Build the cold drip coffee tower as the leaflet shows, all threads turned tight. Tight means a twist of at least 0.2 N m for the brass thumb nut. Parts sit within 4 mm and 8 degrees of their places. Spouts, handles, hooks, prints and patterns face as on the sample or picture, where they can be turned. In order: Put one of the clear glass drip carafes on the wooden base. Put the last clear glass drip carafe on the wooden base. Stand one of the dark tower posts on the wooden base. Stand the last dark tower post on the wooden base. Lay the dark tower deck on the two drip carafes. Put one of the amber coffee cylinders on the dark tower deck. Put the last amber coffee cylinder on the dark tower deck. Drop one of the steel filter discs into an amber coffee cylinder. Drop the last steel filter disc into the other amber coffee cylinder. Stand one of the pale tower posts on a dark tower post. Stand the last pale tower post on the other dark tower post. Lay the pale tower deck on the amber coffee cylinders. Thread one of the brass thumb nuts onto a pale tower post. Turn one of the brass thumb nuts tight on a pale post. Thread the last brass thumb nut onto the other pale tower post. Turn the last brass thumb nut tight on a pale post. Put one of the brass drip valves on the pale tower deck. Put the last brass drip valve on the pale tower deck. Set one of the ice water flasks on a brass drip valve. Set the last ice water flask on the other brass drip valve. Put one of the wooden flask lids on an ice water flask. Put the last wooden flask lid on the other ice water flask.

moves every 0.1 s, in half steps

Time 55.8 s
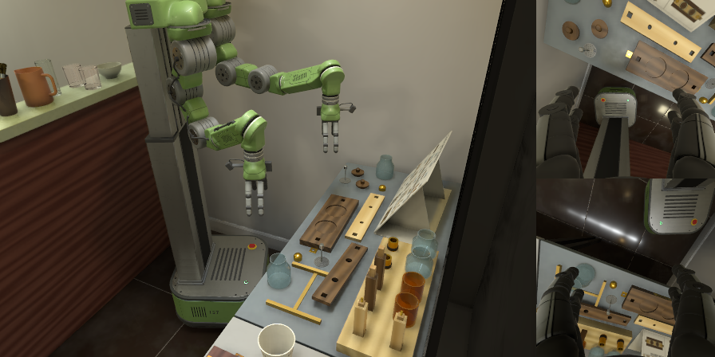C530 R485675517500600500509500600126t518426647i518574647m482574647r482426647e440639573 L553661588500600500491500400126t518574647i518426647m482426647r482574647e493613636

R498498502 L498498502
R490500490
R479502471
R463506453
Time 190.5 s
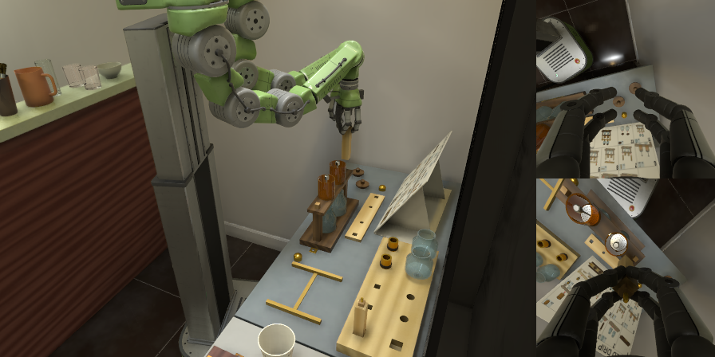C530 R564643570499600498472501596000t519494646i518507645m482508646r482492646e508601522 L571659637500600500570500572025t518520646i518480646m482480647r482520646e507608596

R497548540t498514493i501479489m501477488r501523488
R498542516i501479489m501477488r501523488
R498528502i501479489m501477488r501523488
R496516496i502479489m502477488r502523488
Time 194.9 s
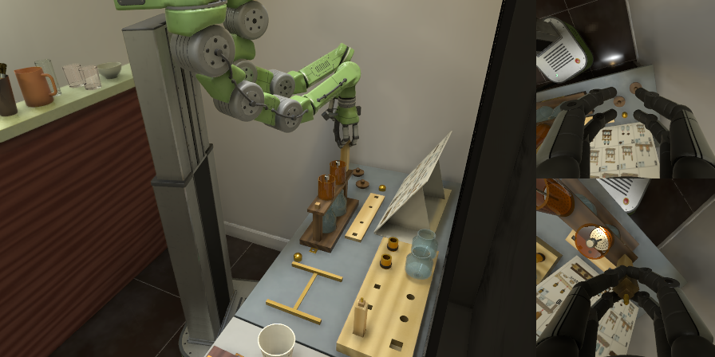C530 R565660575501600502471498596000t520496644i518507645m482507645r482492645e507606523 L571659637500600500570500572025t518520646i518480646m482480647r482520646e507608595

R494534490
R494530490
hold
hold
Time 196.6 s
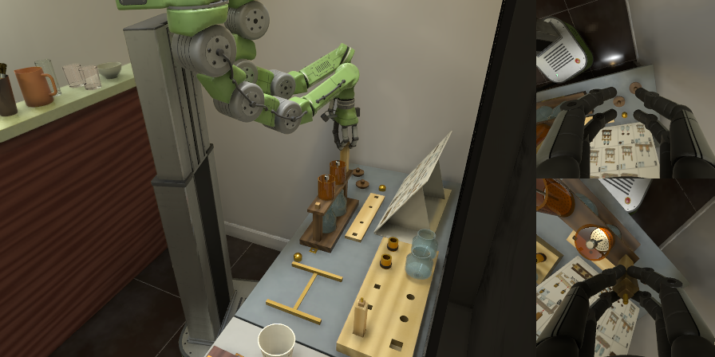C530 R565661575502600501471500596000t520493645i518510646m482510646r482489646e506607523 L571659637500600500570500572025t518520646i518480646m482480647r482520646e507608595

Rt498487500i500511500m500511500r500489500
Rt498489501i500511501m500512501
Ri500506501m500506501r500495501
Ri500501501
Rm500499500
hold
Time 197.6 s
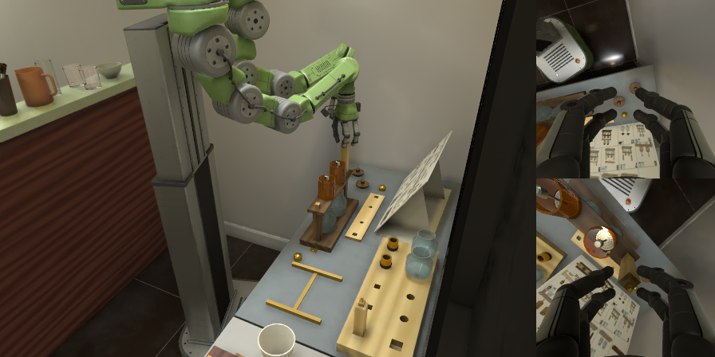C530 R565656574502600501471500596031t518476647i518523647m482524647r482476647e506607522 L571659637500600500570500572025t518520646i518480646m482480647r482520646e507608595

R493440458
R492460436i500501500
R490484414
R489506400
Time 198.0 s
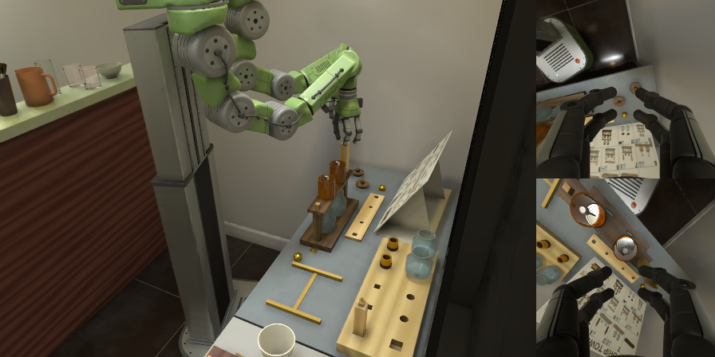C530 R563647558503600501471500596036t518474646i518526647m482526647r482474647e503608515 L571659637500600500570500572025t518520646i518480646m482480647r482520646e507608595

R487518394
R487524390498500502500
R487526390
R487526390
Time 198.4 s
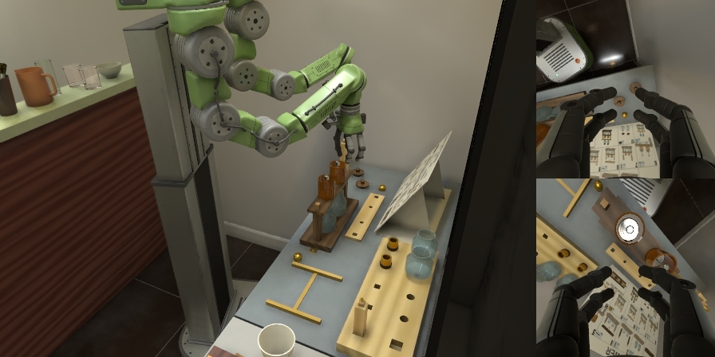C530 R561651538502600501471499596036t518474646i518526647m482526647r482474647e496614502 L571659637500600500570500572025t518520646i518480646m482480647r482520646e507608595

R487526390
R487526390
R487526390498500502500
R487526390
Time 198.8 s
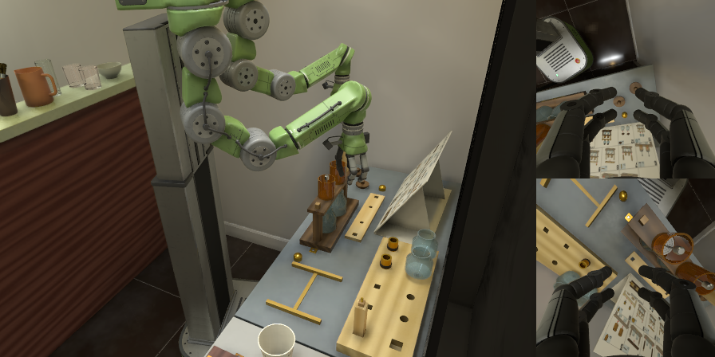C530 R558658512501600501471499596036t518474646i518526647m482526647r482474647e488618492 L571659637500600500570500572025t518520646i518480646m482480647r482520646e507608596

R487526390
R487524392
R487524392
R487524390
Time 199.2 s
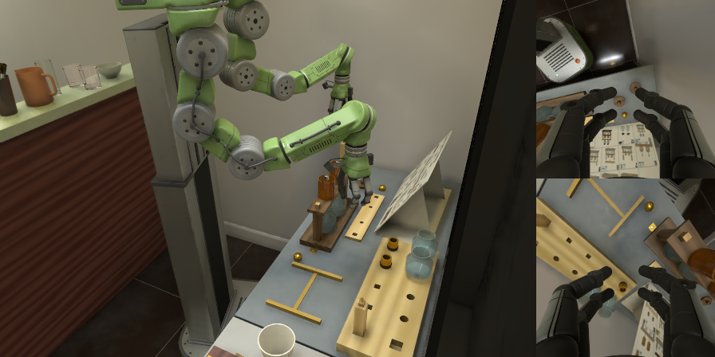C530 R556663488501600501471499596036t518474646i518526647m482526647r482474647e481621485 L571659637500600500570500572025t518520646i518480646m482480647r482520646e507608596

R487526392
R487524392498502500500
R487524390
R487524392
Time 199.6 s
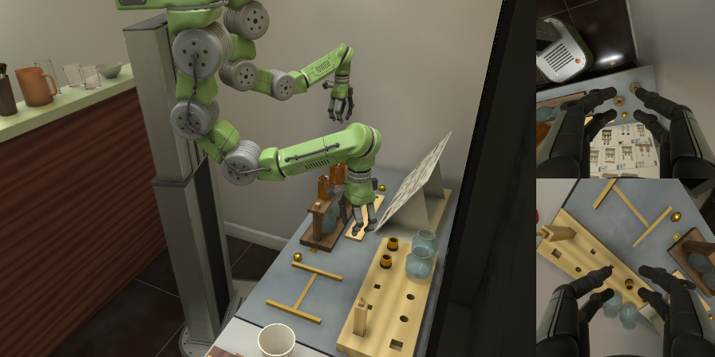C530 R553668465501600501472499596036t518474646i518526647m482526647r482474647e479622481 L571659637500600500570500572025t518520646i518480646m482480647r482520646e507608596

R487524394
R489524394
R489524392498500502500
R489524392
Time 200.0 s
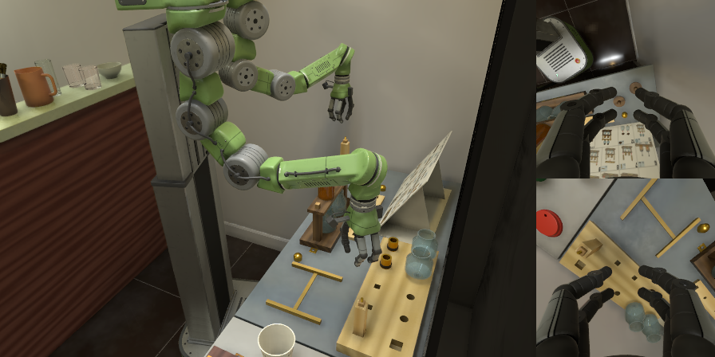C530 R551673444500600501472499596036t518474646i518526647m482526647r482474647e482622476 L571659637500600500570500572025t518520646i518480646m482480647r482520646e507608596

R489522392
R488524404
R490526418
R493536448
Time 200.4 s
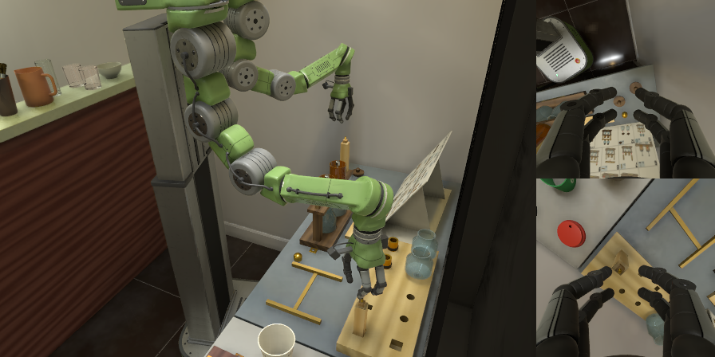C530 R549680422500600501472499596036t518474646i518526647m482526647r482474647e487622468 L571659636500600500570500572025t518520646i518480646m482480647r482520646e507608596

R497548478
R498562494
R498566500
R498552502
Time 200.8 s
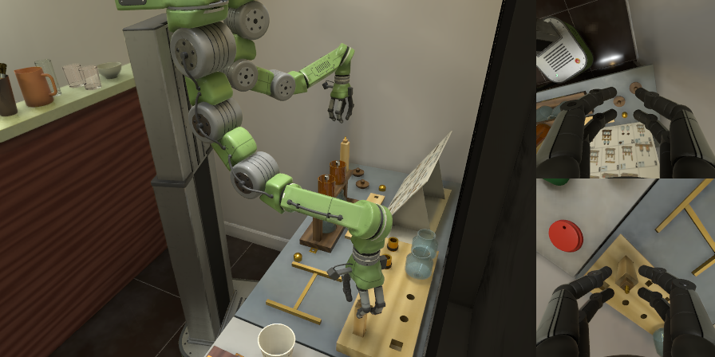C530 R549693420499600501472499596036t518474646i518526647m482526647r482474647e487623466 L571659637500600500570500572025t518520646i518480646m482480647r482520646e507608596

R500530502
R500512502
R498502500
hold
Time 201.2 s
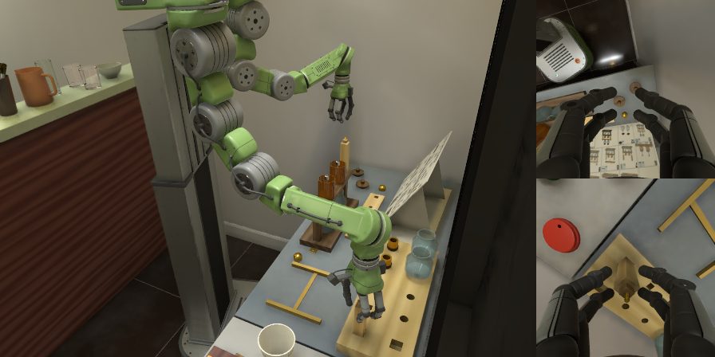C530 R549696420500600500472500596036t518474646i518526647m482526647r482474647e487624466 L571659637500600500570500572025t518520646i518480646m482480647r482520646e507608596

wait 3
R498500502
hold
R500500502
hold
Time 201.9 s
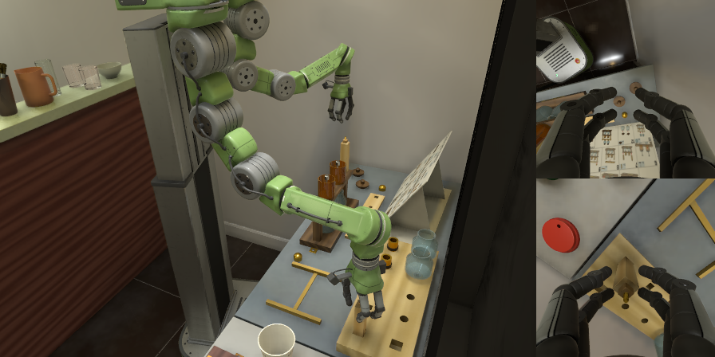C530 R549696421500600500472500596036t518474646i518526647m482526647r482474647e487624466 L571659637500600500570500572025t518520646i518480646m482480647r482520646e507608596

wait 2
Rt500504501i500495500m500495500r500505500
hold
Rt500504500i500495500m500495500r500505500
Rt500506500i500495500m500495500r500505500
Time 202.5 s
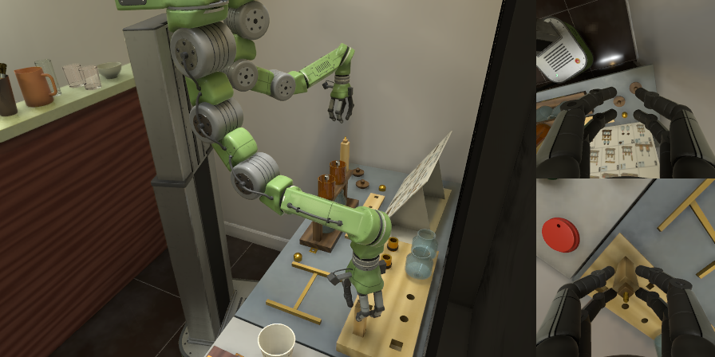C530 R549696421500600500472500596027t518478647i518521647m482521647r482479647e487624466 L571659637500600500570500572025t518520646i518480646m482480647r482520646e507608596

Rt500506500i500495500m500495500r500505500
Rt500505500i500495500m500495500r500505500
Rt500506500i500495500m500495500r500505500
Rt500506500i500495500m500495500r500505500
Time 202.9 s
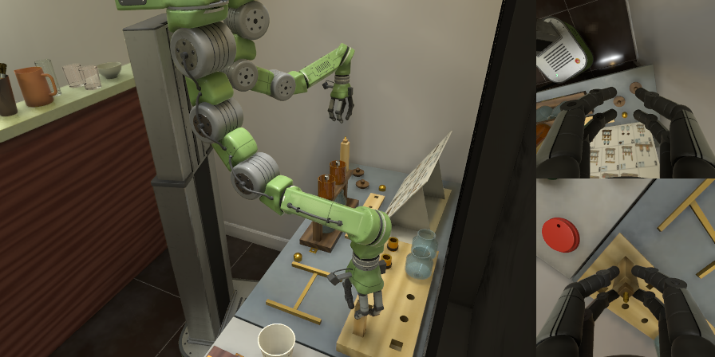C530 R549696421500600500472500596014t518486647i518515647m482515647r482485647e487624466 L571659637500600500570500572025t518520646i518480646m482480647r482520646e507608596

Rt500505500i500495500m500495500r500505500
Rt500506500i500494500m500495500r500505500
Rt500506500i500494500m500495500r500505500
Rt500506500i500494500m500495500r500505500
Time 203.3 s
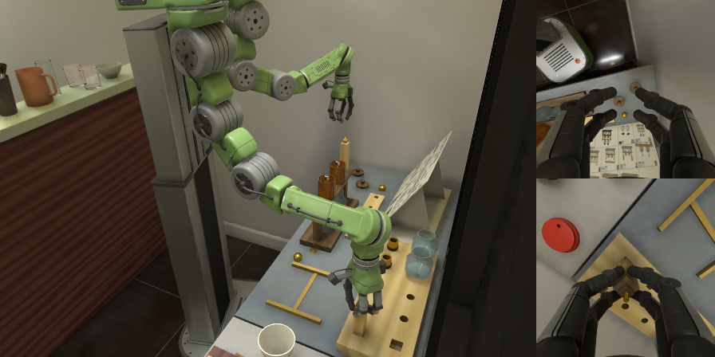C530 R549696421500600500472500596002t518492647i518510647m482511647r482490647e487624466 L571659637500600500570500572025t518520646i518480646m482480647r482520646e507608596

Rt500502499i500498499m500498499r500502499
Rt500507496i500489495m500489495r500511495
Rt500513493i500480490m500480490r500519490
R498498500t500517491i500475486m500475486r500525486
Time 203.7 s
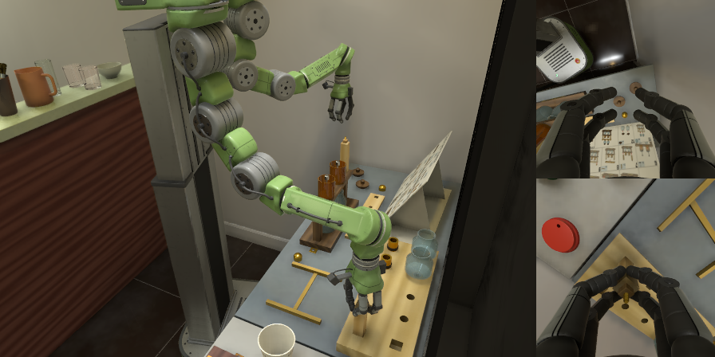C530 R549696421500600500472500596000t519494646i518508646m482508646r482492646e487624466 L571659637500600500570500572025t518520646i518480646m482480647r482520646e507608596

Rm500477487
Rt499513493i500481490m500481490r500520490
Rt499510495i500485492m500485492r500516492
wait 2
R498474500
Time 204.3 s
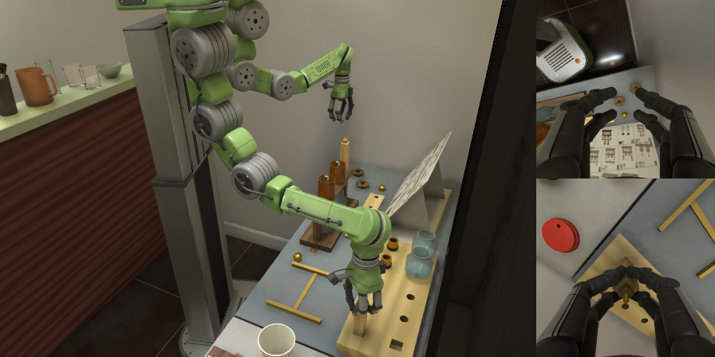C530 R549696421500600500472500596000t519495646i518508646m482508646r482492646e487624466 L571659637500600500570500572025t518520646i518480646m482480647r482520646e507608596

R498450502
R498444508i500483492m500483492r500518492
R495450520t499512494i500481490m500481490r500520490
R491456548t499514492i500478488m500478488r500522488
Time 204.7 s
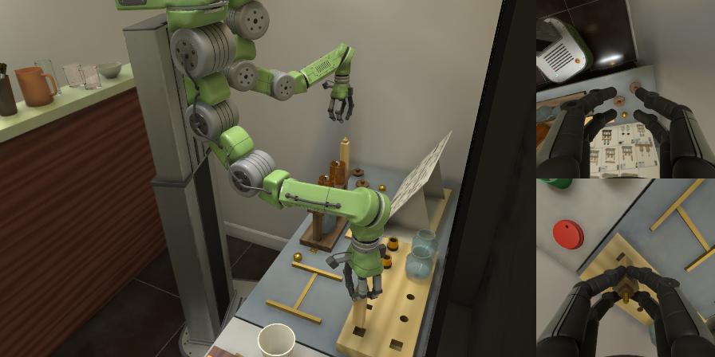C530 R548684424500600500472500596000t519495646i518508646m482508646r482492646e486623468 L571659637500600500570500572025t518520646i518480646m482480647r482520646e507608596

R486460574r500523487
R484462590
R482460598i500477488m500477488
R481462600
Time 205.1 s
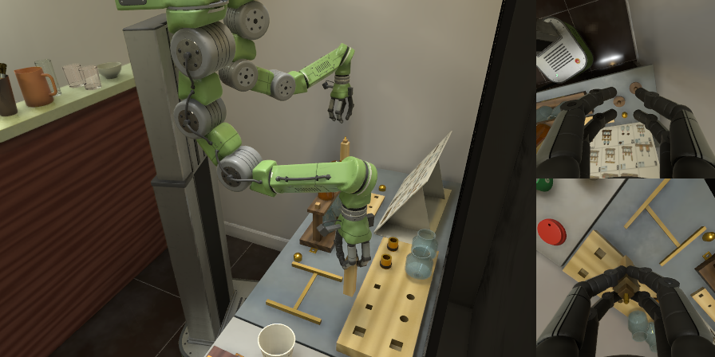C530 R545676443500600499472501596000t519495645i518507646m482508646r482492646e478624477 L571659637500600500570500572025t518520646i518480646m482480647r482520646e507608596

R483462600
R483462600
R481464600
R481464600
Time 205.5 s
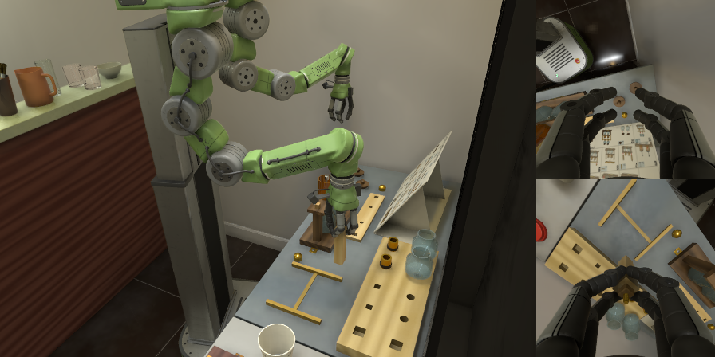C530 R542668462500600499472501596000t519495645i518507646m482508646r482492646e469623483 L571659637500600500570500572025t518520646i518480646m482480647r482520646e507608596

R481462600e476482511 Le500502500
R483462600
R483462600
R482462598
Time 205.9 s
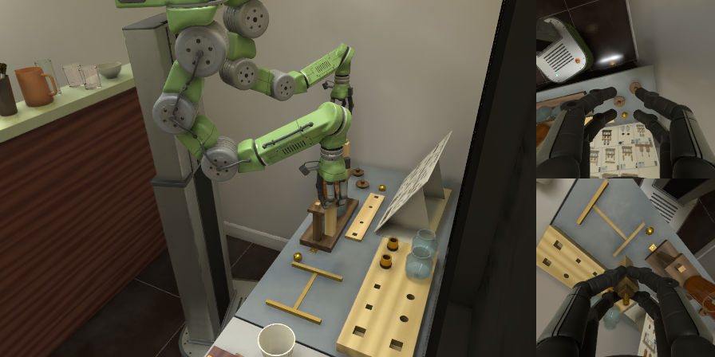C530 R538659487500600499472501596000t519495645i518507646m482508646r482492646e465620484 L571659637500600500570500572025t518520646i518480646m482480647r482520646e507608596

R482462598
R483462600
R484462598
R484466590
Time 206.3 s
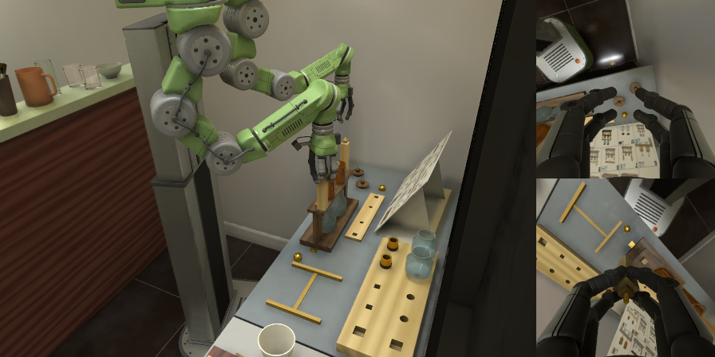C530 R535651508500600499472501596000t519495645i518507646m482508646r482492646e466616485 L571659637500600500570500572025t518520646i518480646m482480647r482520646e507608596

R484474580
R489492556
R491510532
R496518512
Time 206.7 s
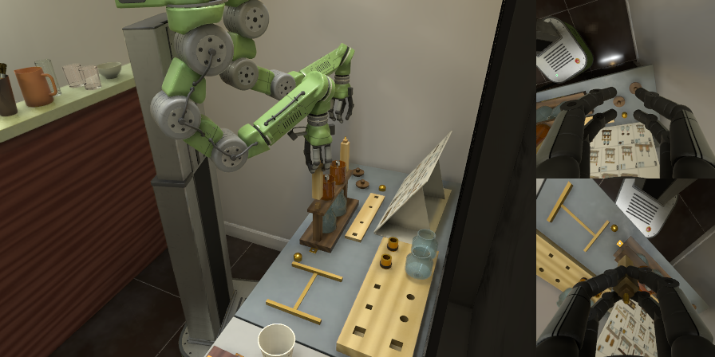C530 R533651519500600500472500596000t519495645i518507646m482508646r482492646e468615487 L571659637500600500570500572025t518520646i518480646m482480647r482520646e507608596

R498518502t499509496i501484492m501484493r501516492
R498512498i501484492m501484493r501516492
Ri501484492m501484492r501516492
Ri501484492m501484492r501516492
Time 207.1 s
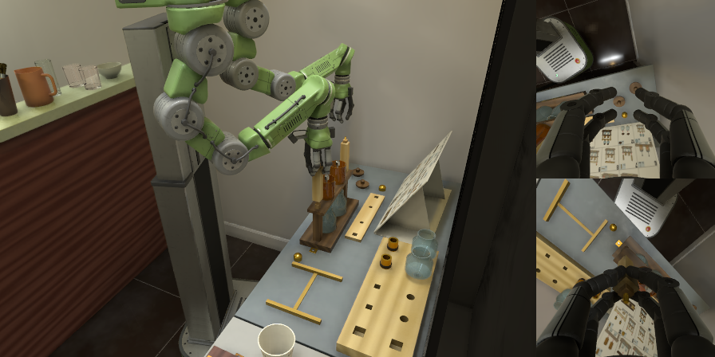C530 R533653519500600500472500596000t519494646i518507646m482508646r482492646e469617487 L571659637500600500570500572025t518520646i518480646m482480647r482520646e507608596

Ri501484492m501484492r501516492
Ri501485492m501484492r501516492
Ri501485492m501484492r501516492
R498500496i501484492m501484492r501516492
R496500496i501484492m501484492r501516492
Ri502484492m502484492r502516492
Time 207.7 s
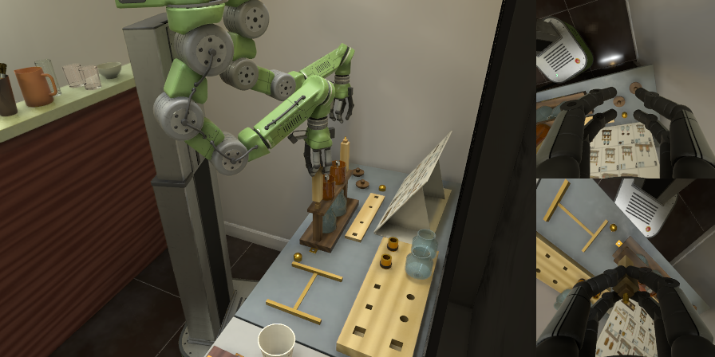C530 R533653518500600500472500596000t519494646i518507646m482508646r482492646e468618487 L571659637500600500570500572025t518520646i518480646m482480647r482520646e507608596

Rt498510495i502484492m502484492r502516492
Ri502484492m502484492r502516492
Ri502484492m502484492r502516492
R498502498i502484492m502484492r502516492
R500506498i502484492m502484492r502516492
R500508498i502485492m502484492r502516492
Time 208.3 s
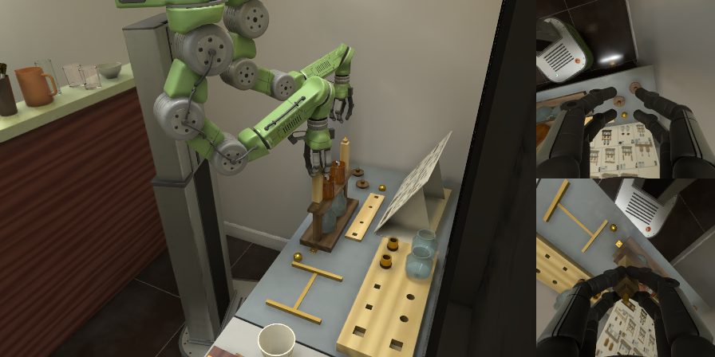C530 R533654518500600500472500596000t518494646i518507646m482508646r482492646e468618487 L571659637500600500570500572025t518520646i518480646m482480647r482520646e507608596

R500510498i502485492m502484492r502516492
R498510498i502484492m502484492r502516492
R498508498i502484492m502484492r502516492
R498510498i502485492m502484492r502516492e500500498
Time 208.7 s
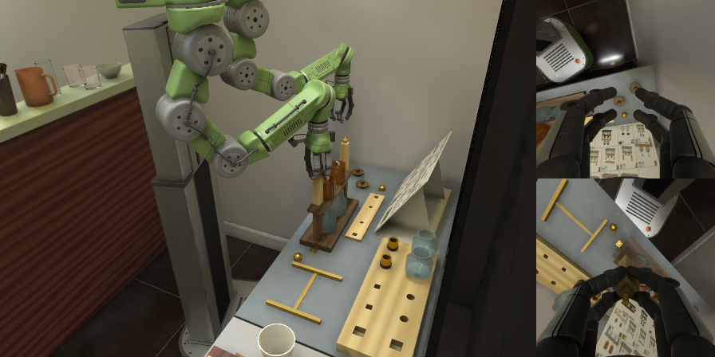C530 R533656518500600500472500596000t518494646i518507646m482508646r482492646e468620487 L571659637500600500570500572025t518520646i518480646m482480647r482520646e507608596

R498510498i502485492m502484492r502516492e498498498
R496510498i502485493m502484492r502516492e498500498
R496510496i502485493m502484492r502516492e498502498
R496514496t499511495i502482492m502482491r502519491e496502498
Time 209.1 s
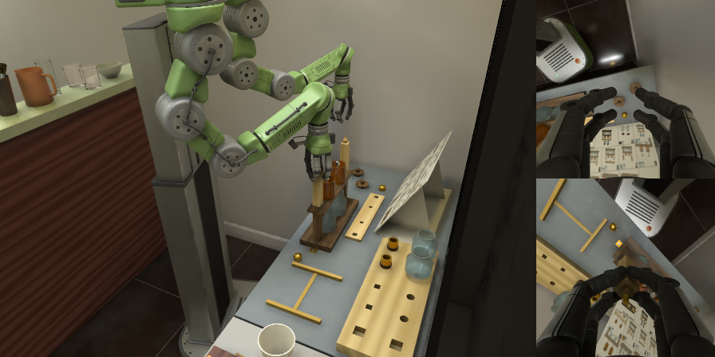C530 R534657518500600500472500596000t518495646i518508646m482508646r482492646e468619486 L571659637500600500570500572025t518520646i518480646m482480647r482520646e507608596

R496516496t499512494i502480490m502479489r502521489e496502498
R494518496t499514493i502478488m502477488r502523488e496506498
R494520496498498500500i502478488m502477488r502523488e492508496
R494522494i502478488m502478488r502523488
